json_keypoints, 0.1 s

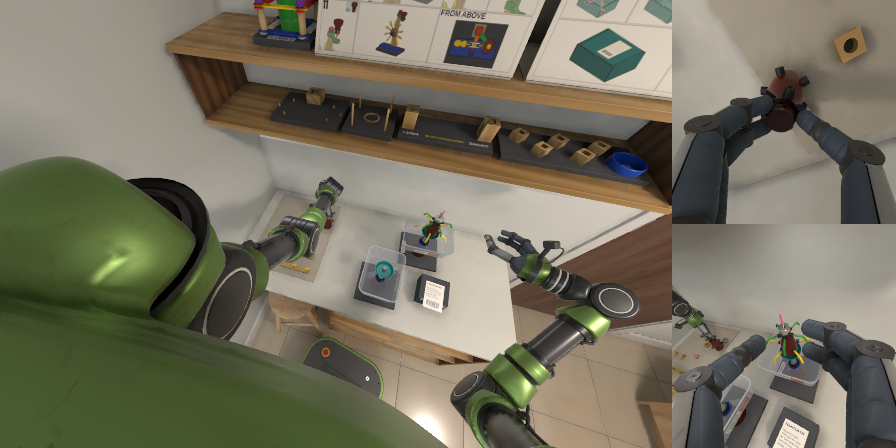R 602 -222 456, 72 61 -34, 61 -79 -12, 32, tips 0 -25 145, 12 24 147, -12 24 147. L 652 390 115, -3 -8 -100, 41 91 -9, 21, tips 0 20 146, 12 -18 148, -12 -18 147. Base. Camera 97 34 1019, 48 26 -83, 48 -88 0
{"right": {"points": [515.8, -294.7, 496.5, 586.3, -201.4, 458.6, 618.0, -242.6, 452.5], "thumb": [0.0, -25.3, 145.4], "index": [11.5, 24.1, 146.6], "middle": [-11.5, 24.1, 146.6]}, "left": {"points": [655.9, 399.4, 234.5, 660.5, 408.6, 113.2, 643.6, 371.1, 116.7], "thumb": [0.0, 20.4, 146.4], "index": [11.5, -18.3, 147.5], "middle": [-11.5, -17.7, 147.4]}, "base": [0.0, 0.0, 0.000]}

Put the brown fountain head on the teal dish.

{"right": {"points": [515.9, -294.7, 496.5, 586.2, -201.3, 458.6, 618.2, -242.8, 452.5], "thumb": [0.0, -25.2, 145.0], "index": [11.5, 24.4, 146.6], "middle": [-11.5, 24.4, 146.6]}, "left": {"points": [655.8, 399.4, 234.2, 657.2, 401.7, 113.5, 646.5, 377.8, 115.8], "thumb": [0.0, 13.4, 143.4], "index": [11.5, -12.3, 145.5], "middle": [-11.5, -12.7, 145.4]}, "base": [0.1, 0.0, 0.000]}
